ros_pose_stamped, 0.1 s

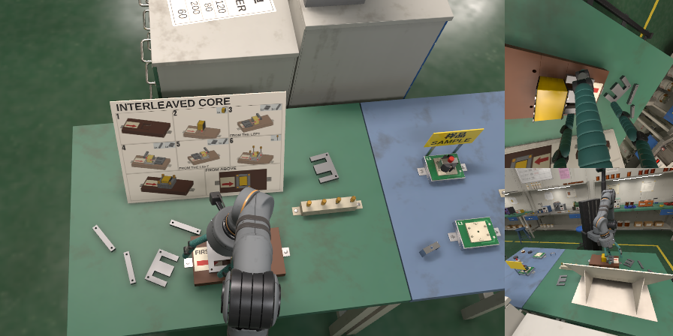R 475 -177 850, 24 23 -94, -27 95 16, 98. Base. Camera 211 92 2088, 23 -38 -89, -79 -61 5
pose: {position: {x: 0.4748, y: -0.1774, z: 0.8498}, orientation: {x: -0.124, y: 0.978, z: 0.100, w: 0.134}}
gripper: {position: 0.0981}
base: {forward: 0.0000, left: 0.0000, turn_left: 0.000}

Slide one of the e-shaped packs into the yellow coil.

pose: {position: {x: 0.4734, y: -0.1771, z: 0.8498}, orientation: {x: -0.129, y: 0.977, z: 0.101, w: 0.134}}
gripper: {position: 0.0869}
